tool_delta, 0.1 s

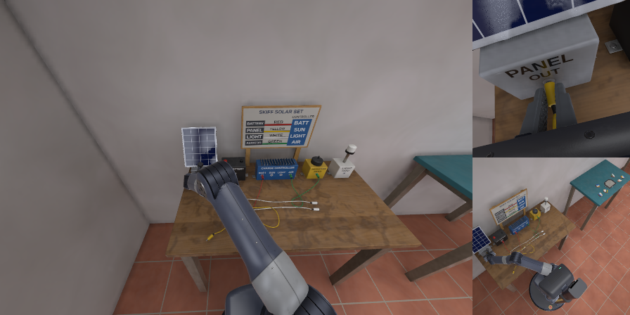R -214 700 670, -2 69 73, 100 -1 4, 13. Base. Camera 754, 0 62 78, 100 0 0

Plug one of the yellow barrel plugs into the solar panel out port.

R509500507500501500488 B500500500
